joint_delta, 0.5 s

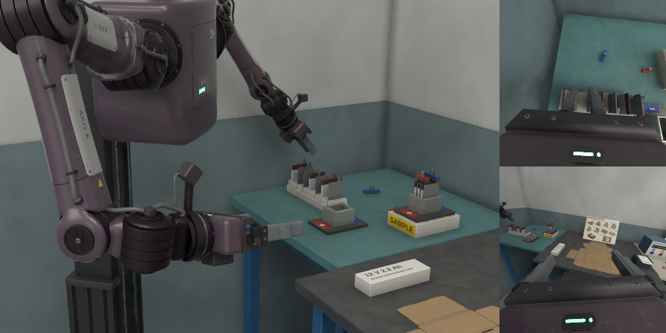R joints 5 113 -80 110 67 49 -105, 342 -375 351, 61 78 -14, 79 -58 21, 110. L joints 57 110 -118 85 6 -2 -64, 240 758 153, 48 43 -77, 66 -75 0, 23. Torso joints 924. Base. Camera 532 -1297 732, -22 93 -29, 97 23 1

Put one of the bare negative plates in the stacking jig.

R500500499500501500500500 L502396391391592507578500 B500500500
